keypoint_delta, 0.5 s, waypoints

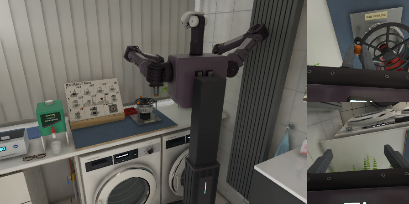R 473 424 1513, 0 100 0, -93 0 -37, 110. L 21 508 1561, 0 100 0, -97 0 -25, 15. Base. Camera 739, 0 34 94, 100 0 0

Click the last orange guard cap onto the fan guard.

R500500500 L500517501513499504485499496 B500500500
